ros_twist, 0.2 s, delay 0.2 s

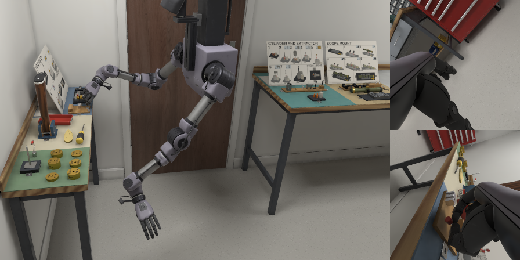R 591 -374 805, 64 2 -76, 21 96 19, 0, tips 15 40 109, 21 53 110, 5 44 67, -12 41 59, -27 38 54. L 448 370 450, -22 27 -94, -7 -96 -26, 96, tips 15 12 123, 26 -105 124, 5 -106 125, -16 -106 122, -40 -102 103. Base. Camera 801 1539 1655, -39 -79 -47, -91 41 6

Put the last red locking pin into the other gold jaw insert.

right_twist: {linear: {x: 0.018, y: 0.020, z: -0.004}, angular: {x: 0.05, y: 0.00, z: 0.92}}
right_gripper: {position: 0.000}
right_thumb: {thumb_x: 0.000, thumb_y: 0.000, thumb_z: 0.000}
right_index: {index_x: 0.000, index_y: 0.000, index_z: 0.000}
right_middle: {middle_x: 0.000, middle_y: 0.000, middle_z: 0.000}
right_ring: {ring_x: 0.000, ring_y: 0.000, ring_z: 0.000}
right_little: {little_x: 0.000, little_y: 0.000, little_z: 0.000}
left_twist: {linear: {x: 0.000, y: 0.000, z: 0.000}, angular: {x: 0.00, y: 0.00, z: 0.00}}
left_gripper: {position: 0.096}
left_thumb: {thumb_x: 0.000, thumb_y: 0.000, thumb_z: 0.000}
left_index: {index_x: 0.000, index_y: 0.000, index_z: 0.000}
left_middle: {middle_x: 0.000, middle_y: 0.000, middle_z: 0.000}
left_ring: {ring_x: 0.000, ring_y: 0.000, ring_z: 0.000}
left_little: {little_x: 0.000, little_y: 0.000, little_z: 0.000}
cmd_vel: {linear: {x: 0.000, y: 0.000}, angular: {z: 0.00}}
